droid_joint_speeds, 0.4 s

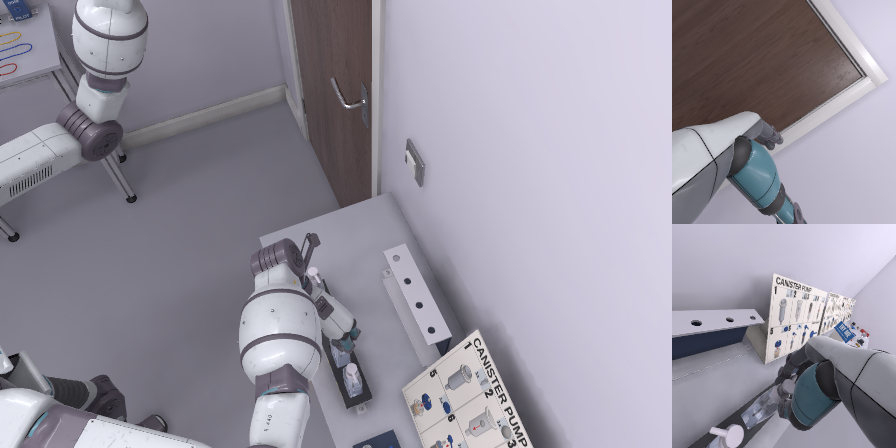R joints 100 61 -105 115 59 -104 138, 588 -398 171, 0 0 -100, 12 -99 0, 11, tips 16 43 151, 36 79 154, 8 70 150. L joints 76 13 -11 95 46 -66 86, 821 49 769, 30 -96 0, -96 -30 -2, 119, tips 21 14 152, 30 -130 154, 6 -130 154. Torso joints 555. Camera 312 -804 1458, 31 41 -86, 75 -66 -5

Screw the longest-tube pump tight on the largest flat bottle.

[0.02, 0.13, -0.05, 0.14, -0.26, 0.25, -0.47, 0.87, -0.025, -0.044, 0.012, 0.008, 0.031, 0.009, 0.000, 0.015, 0.006, -0.01, 0.00, 0.00, -0.01, 0.00, 0.01, -0.01, 0.00, 0.000, 0.000, 0.000, 0.000, 0.000, 0.000, 0.000, 0.000, 0.000, 0.002]
